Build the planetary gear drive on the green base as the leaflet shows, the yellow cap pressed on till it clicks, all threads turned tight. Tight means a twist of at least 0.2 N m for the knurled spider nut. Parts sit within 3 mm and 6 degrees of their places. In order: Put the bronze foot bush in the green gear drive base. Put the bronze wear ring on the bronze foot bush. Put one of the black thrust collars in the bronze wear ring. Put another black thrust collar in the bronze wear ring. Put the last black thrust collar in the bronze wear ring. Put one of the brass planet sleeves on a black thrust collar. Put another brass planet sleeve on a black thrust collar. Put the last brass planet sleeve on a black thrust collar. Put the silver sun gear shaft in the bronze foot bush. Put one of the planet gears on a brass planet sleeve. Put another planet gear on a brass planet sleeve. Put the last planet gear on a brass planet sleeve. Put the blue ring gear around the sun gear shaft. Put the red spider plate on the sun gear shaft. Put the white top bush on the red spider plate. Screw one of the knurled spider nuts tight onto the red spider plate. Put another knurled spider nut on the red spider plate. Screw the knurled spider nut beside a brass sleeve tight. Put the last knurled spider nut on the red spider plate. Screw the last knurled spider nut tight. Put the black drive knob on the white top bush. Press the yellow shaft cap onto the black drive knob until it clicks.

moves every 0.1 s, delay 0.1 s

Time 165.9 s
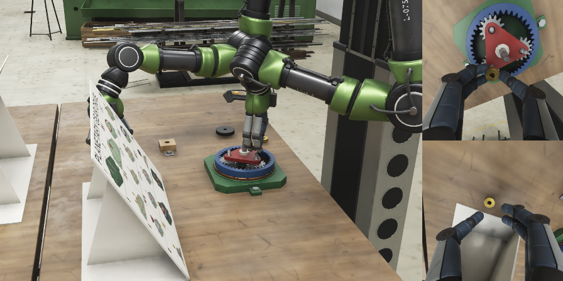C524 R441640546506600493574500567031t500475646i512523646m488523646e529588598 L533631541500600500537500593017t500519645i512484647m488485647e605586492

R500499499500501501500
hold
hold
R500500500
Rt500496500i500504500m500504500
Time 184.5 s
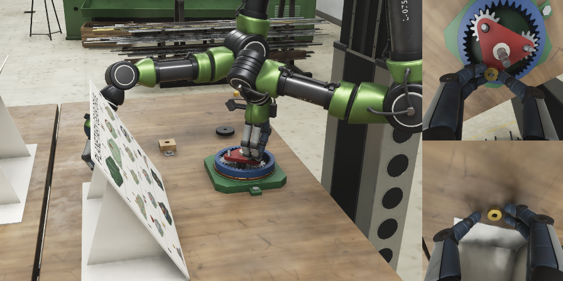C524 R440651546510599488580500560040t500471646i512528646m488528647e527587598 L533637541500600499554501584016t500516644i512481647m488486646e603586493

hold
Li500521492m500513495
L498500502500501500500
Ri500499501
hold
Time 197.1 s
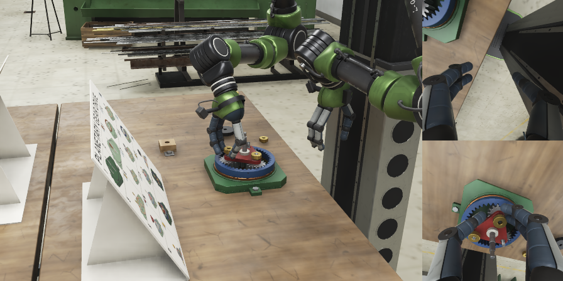C524 R517636542500600500437499578031t500480645i512522647m488533648e558586625 L577628542501600500582500557070t500544646i512458647m488456646e608575459

R511500522m500486497
R497501529i500491498m500488497
R485501520i500489497m500498499
R480500504i500495499m500502501
R479500491i500499500
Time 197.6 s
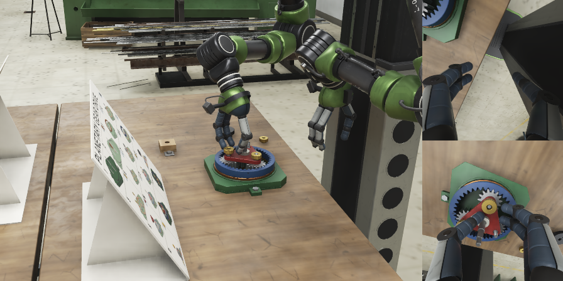C524 R517636550500600500438500578027t500476646i512521646m488519646e564584627 L578628542500600500582500557070t500544646i512458647m488456646e609575459

R477500486i500501501m500502501
R487500480t500507498
R503501475t500509498m500501500
R518500481t500506499
R524500494t500501500
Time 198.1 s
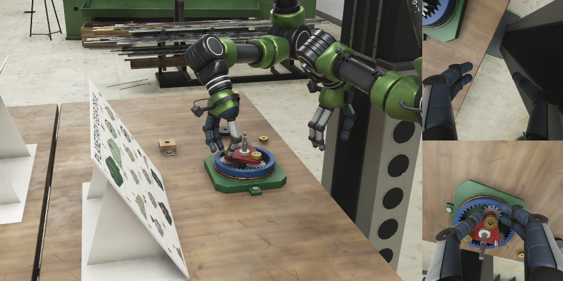C524 R513636542500600500438500578027t500478645i512522647m488523647e557586622 L578628542500600500582500557070t500544646i512458647m488456646e608575459

R524499507t500499501m500495499
R523500515m500488498
R511500522m500485497
R497501529t500499500i500491498m500488497
R485500520i500489497m500497499
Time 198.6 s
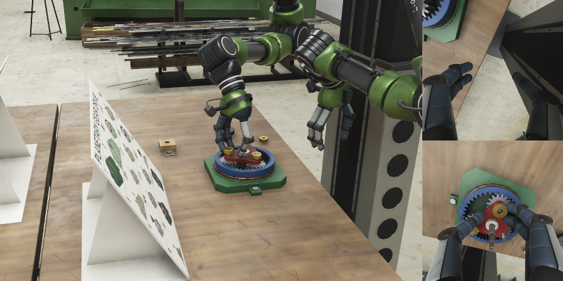C524 R520636547500600500437500578030t500477646i512528648m488521646e563584629 L578628542501600500582500557070t500544646i512458647m488456646e608575459

R480500505i500496499m500502501
R479500492
R477500486t500503499i500501501m500503501
R487501480t500507498
R504501474t500509498i500501500
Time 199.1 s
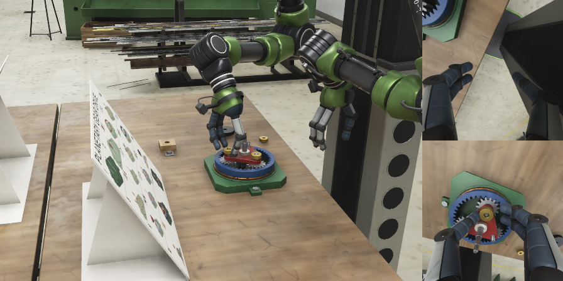C524 R513636547500600500437500578033t500471647i512521647m488521647e560586622 L579628542500600500582500557070t500544646i512458647m488456646e609575459

R518500481t500507499
R524499494t500501500
R524500508
R523500515t500498501m500488498
R511500522m500485497
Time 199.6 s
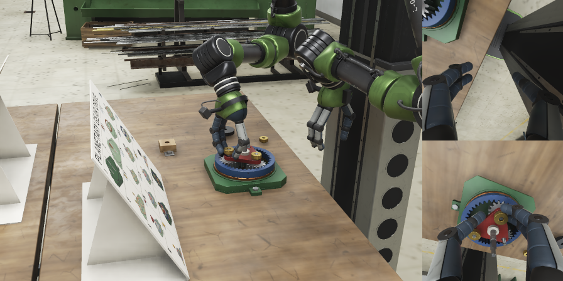C524 R518636543499600500437499578034t500478645i512527647m488532648e559585627 L578628542501600500582500557070t500544646i512458647m488456646e608575459

R497501529t500499500i500491499m500488497
R485501520i500489498m500497499
R480500505i500495499m500502501
R479500492i500499500
R477500486m500503501
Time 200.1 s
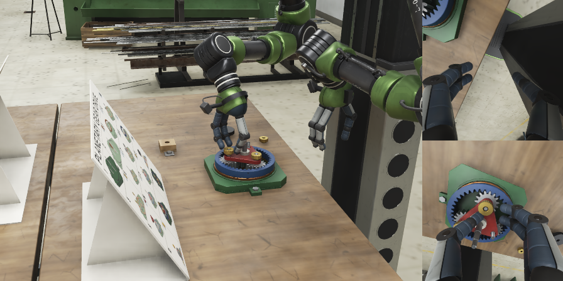C524 R516636550501600500437501578030t500473646i512521646m488520646e563585625 L578628542500600500582500557070t500544646i512458647m488456646e609575459

R487500480t500507499i500501500
R504500474t500509498i500501500
R518500481t500507499
R523500494t500501500
R519500503m500494499
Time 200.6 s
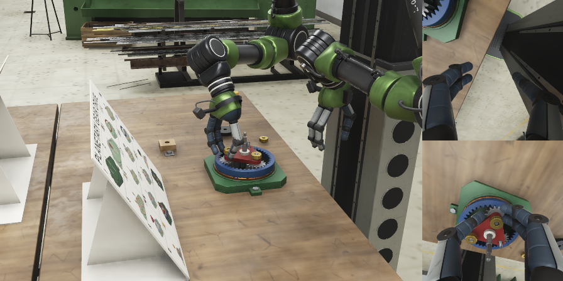C524 R515636541500600500437500578030t500479645i512522646m488530648e557586623 L577628542501600500582500557070t500544646i512458647m488456646e608575459

Rt500498500m500488498
Rm500485497
Rt500499500i500496499m500484496
Ri500494499m500482496
Ri500492499m500481496
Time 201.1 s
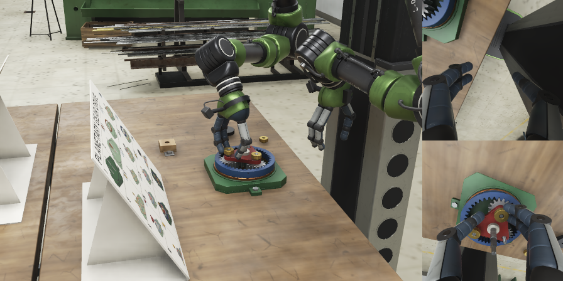C524 R518636543500600500437499578035t500477645i512527647m488531648e558586625 L578628542501600500582500557070t500544646i512458647m488456646e608575459

Rm500479495
Ri500491498m500478494
Ri500490498m500477494
R506500499i500489498m500477493
R512500504i500488498m500476493
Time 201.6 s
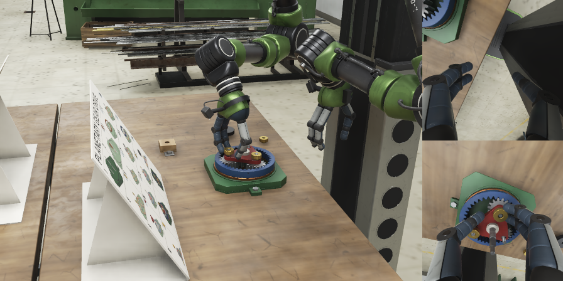C524 R518636543500600500437499578033t500477645i512527647m488528648e559585626 L578628543501600500582500557070t500544646i512458647m488456646e608575459

R513499512i500487497m500476492
R504499522m500477492
R491500524i500482496m500488495
R483500513i500485496m500509504
R480500498i500496499m500516506
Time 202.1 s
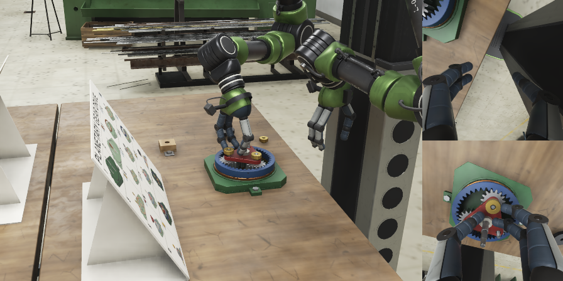C524 R518636550500600500438500578016t500477645i512516645m488504640e564584628 L578628542500600500582500557070t500544646i512458647m488456646e609575459

R478500489i500506501m500516505
R479500484i500509502
R493501478t500507499m500504501
R510501476t500508499i500504501
R522500486t500503500
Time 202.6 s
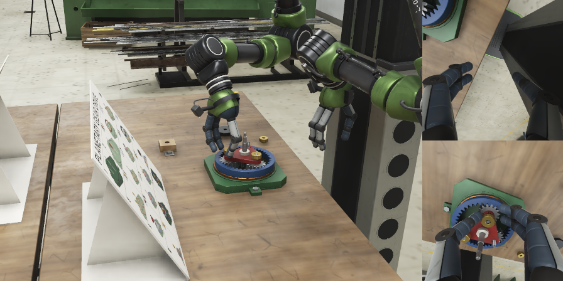C524 R512636544500600500438500578028t500476646i512521646m488521646e558586622 L578628542500600500582500557070t500544646i512458647m488456646e609575459

R525499500
R525500511t500499500m500492499
R519500518m500487498
R506501526t500499500m500485497
R492501527i500489498m500491498
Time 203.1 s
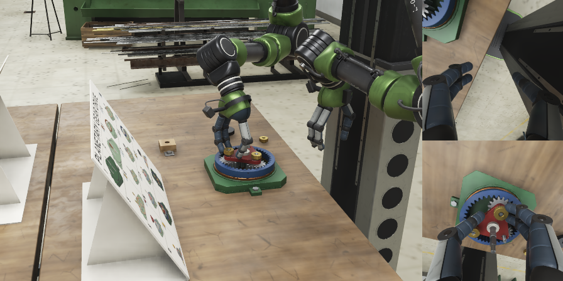C524 R520636545500600500437500578032t500477646i512531648m488523647e561584629 L578628542501600500582500557070t500544646i512458647m488456646e608575459

R482500514i500490498m500499500
R480500499i500497500m500503501
R478500489i500501501
R479500484t500504499
R493501478t500508498i500501500
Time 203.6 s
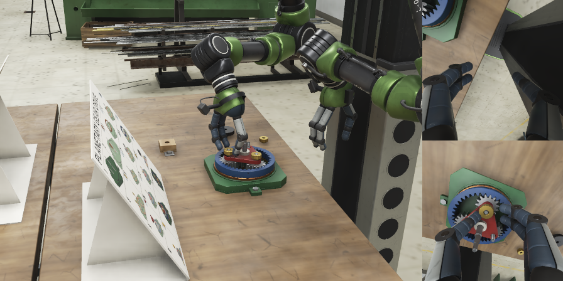C524 R514636548500600500437501578034t500470647i512521647m488521647e561586623 L579628542500600500582500557070t500544646i512458647m488456646e609575459

R510501476t500508498
R521500485
R524499500t500500501
R525500511t500499501m500492498
R520500518m500487497
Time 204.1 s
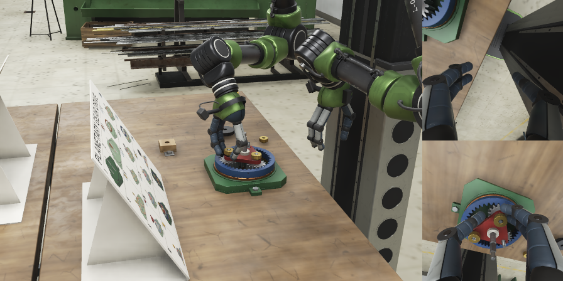C524 R517636542500600500437499578032t500478645i512522647m488533648e558585626 L577628542501600500582500557070t500544646i512458647m488456646e608575459

R506500526t500499500m500485497
R492500527i500489498m500491498
R482500514i500490498m500499500
R480500499i500497500m500503501
R478500489i500501500
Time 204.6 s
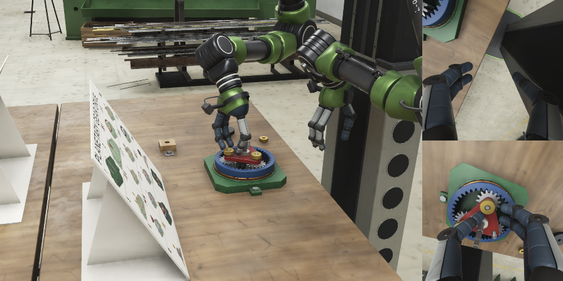C524 R517636550500600500437500578028t500475646i512520646m488519646e563584626 L578628542500600500582500557070t500544646i512458647m488456646e609575459

R479500484t500504499
R493501478t500508498
R510501476t500509498
R521500485t500504499
R524500500t500500501
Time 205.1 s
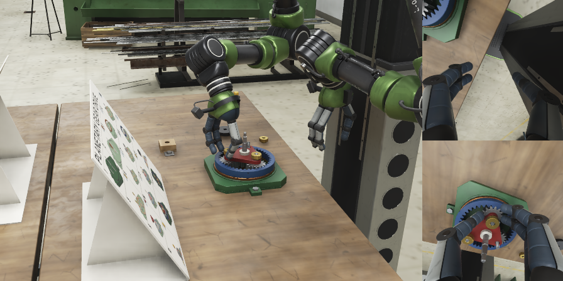C524 R514637542500600500437500578028t500478645i512522646m488526647e557586623 L578628542501600500582500557070t500544646i512458647m488456646e608575459

R525500511t500498501m500492499
R520500518m500487497
R506500526t500499500m500486497
R491500527i500489499
R482500514i500491499m500499501
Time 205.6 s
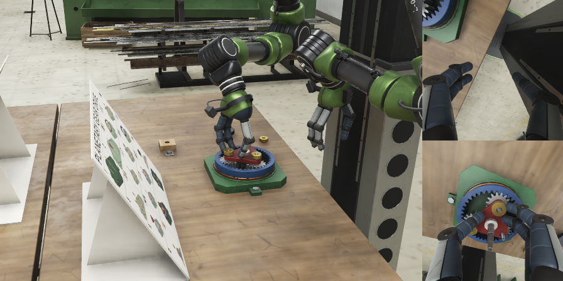C524 R520637548500600500437500578029t500477646i512526647m488520646e563584629 L578628542500600500582500557070t500544646i512458647m488456646e609575459

R480500499i500497500m500502501
R478500489i500501500m500503501
R479500484t500504499i500501500
R493501477t500508498i500501500
R510501476t500509498
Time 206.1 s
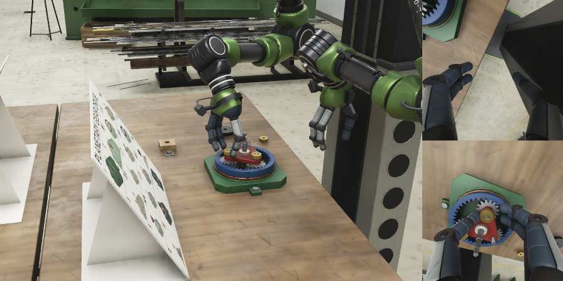C524 R512637546500600500437500578032t500473646i512522647m488521647e559586622 L578628542500600500582500557070t500544646i512458647m488456646e609575459

R521500485t500504499
R522499498t500500501
R517500504m500492498
Rt500499500m500487497
R506500501t500499500m500484497
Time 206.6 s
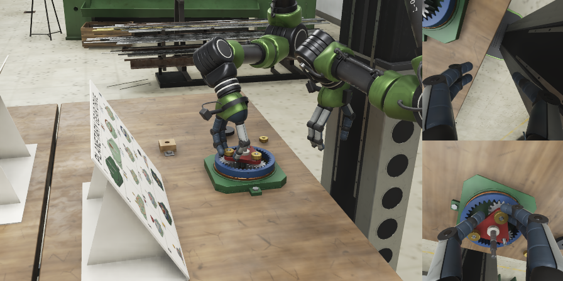C524 R517637542499600500437500578034t500477646i512524647m488533649e558586625 L578628542501600500582500557070t500544646i512458647m488456646e608575459

Rm500482496
Ri500497499m500480495
Rm500478495
R510500505i500496499m500476494
R516500510m500475494
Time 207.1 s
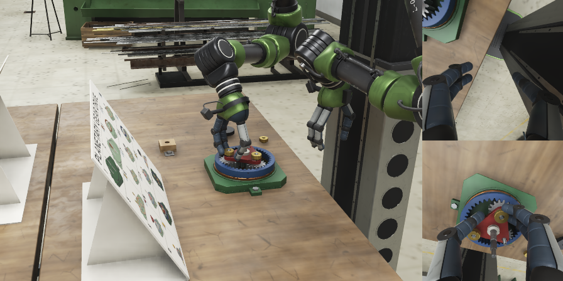C524 R518637542499600500437500578034t500477646i512524647m488532648e558585626 L578628542501600500582500557070t500544646i512458647m488456646e608575459

R511500520m500474493
R499500528i500490499m500477493
R487499521i500487498m500494498
R481499505i500494499m500510503
R479500493i500501500m500514505
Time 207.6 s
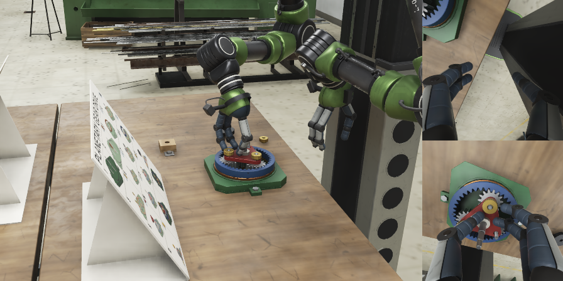C524 R517637550500600500437500578020t500476646i512519646m488508642e564584627 L578628542500600500582500557070t500544646i512458647m488456646e609575459

R476500487m500512503
R485500480t500505499m500507502
R501501474t500509498i500502500
R517500479t500507498
R524500493t500502499
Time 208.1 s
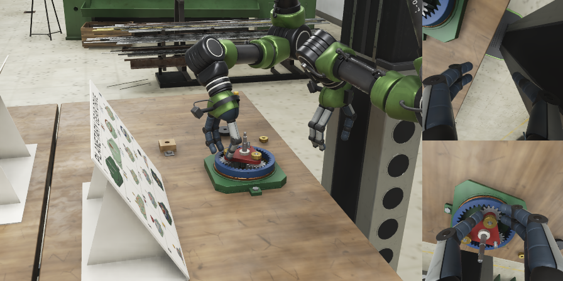C524 R513637542500600500438500578028t500477645i512521646m488523647e557586622 L578628542500600500582500557070t500544646i512458647m488456646e608575459

R524499507t500499500m500496499
R524500515m500488497
R512499521m500485497
R500500531i500494499m500485497
R487500523i500489498m500495499
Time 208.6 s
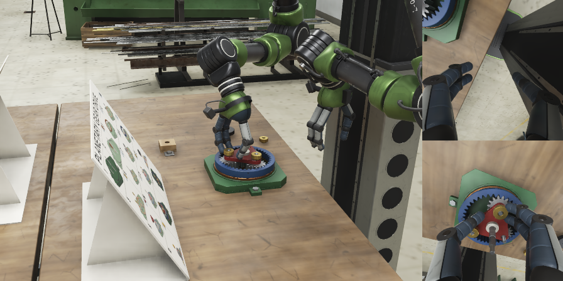C524 R520637546500600500437500578031t500477645i512528648m488522646e562584629 L577628542501600500582500557070t500544646i512458647m488456646e608575459

R481500506500501500500i500495499m500501500
R479500492i500499500m500503501
R476500487t500502500m500503501
R486500488t500506499
R505501492t500509498
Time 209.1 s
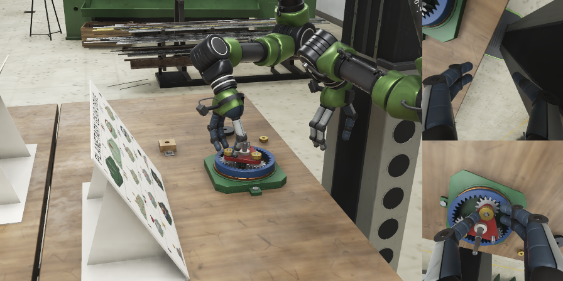C524 R513637547500600500438500578034t500470647i512521646m488521646e560586623 L579628542500600500582500557070t500544646i512458647m488456646e609575459

R516501496500497500500t500509498
R515501499500492500500t500506499
R508500501500491500500
hold
hold
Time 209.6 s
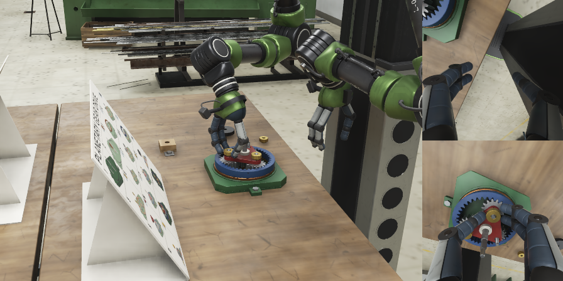C524 R516637546500600500432500573024t500480645i512521647m488522647e560586624 L578628542500600500582500557070t500544646i512458647m488456646e608575459

Rt500499500
Rt500498501
Rt500497501
R500500500t500504501i500495500m500495500
hold
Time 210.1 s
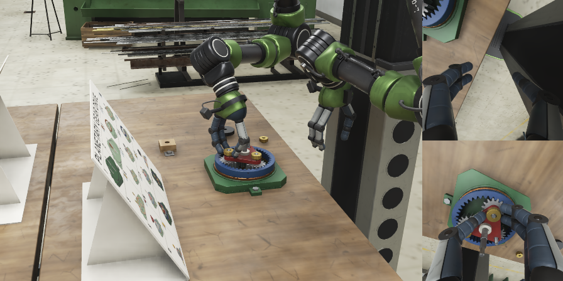C524 R516637546500600500431500573023t500480645i512521647m488521647e559586624 L578628542500600500582500557070t500544646i512458647m488456646e609575459

Ri500495500m500495500
Rt500502499i500498499m500499499
Rt500510496i500492497m500492497
Rt500518492i500486495m500486495
R500501501500503501500t500522489i500483493m500483493
R500501501500513501500t500521490
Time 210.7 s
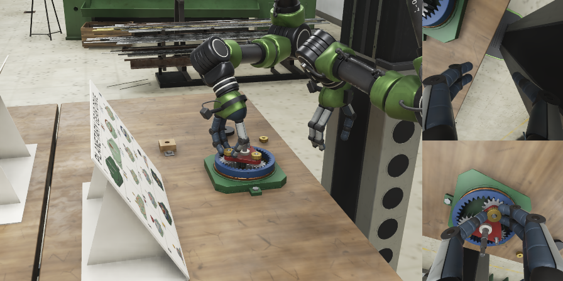C524 R516637546500600500431500573016t500484645i512517646m488517646e560586624 L578628542500600500582500557070t500544646i512458647m488456646e609575459

R500500501500523500500m500483494
R499500501500529500500t500520491i500484494
R499500501500532500500
R500500501499532500500
R500500501499533500500
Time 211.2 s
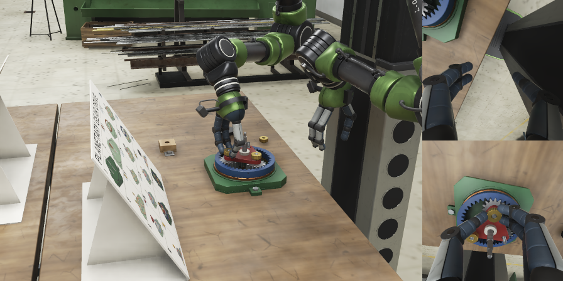C524 R516637545500600501460499592016t500484644i512517646m488517646e562584630 L578628542500600500582500557070t500544646i512458647m488456646e609575459

R499500501499533501500
R499500501499533501500
R500500501499533501500
R500500500499530500500
R501500500499520500500
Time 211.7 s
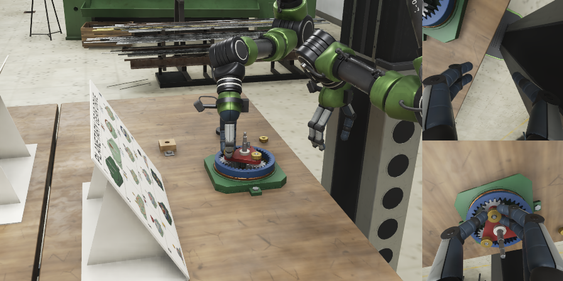C524 R515637545500600500507500600015t500484644i512515646m488518646e562582636 L578628542500600500582500557070t500544646i512458647m488456646e608575459

Ri500488495m500481492
hold
R503501500500502500500
hold
hold
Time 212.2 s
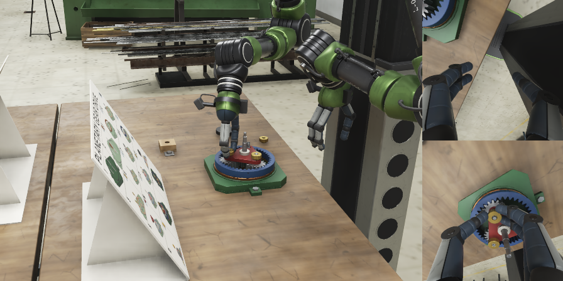C524 R515637545500600500519500598015t500485644i512514645m488519646e562581637 L578628542500600500582500557070t500544646i512458647m488456646e608575459

Rt500518492i500490496m500481493
Rt500508497i500496499m500491498
Rt500499500i500501500m500500501
Rt500498500i500502500m500502500
Rt500497500i500503500m500503500
R503501500t500497500i500503500m500504500
Ri500502499
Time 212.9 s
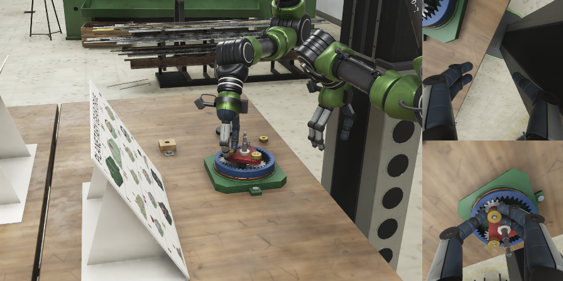C524 R515637545500600500520500598021t500481645i512518646m488521646e562581638 L578628542500600500582500557070t500544646i512458647m488456646e609575459

Ri500501499m500504500
hold
R500500501500492500500m500504501
R500500501500481500500
R501500501500469500500
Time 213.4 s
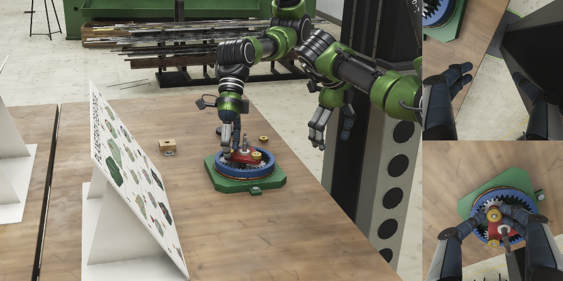C524 R516637546500600500515500599025t500479645i512520645m488524646e563581637 L578628542500600500582500557070t500544646i512458647m488456646e609575459

R501501500500460500500
R501501500500455500500
R500500500500453500500
R500500500499456499500m500503501
R500500499499461499500m500499500
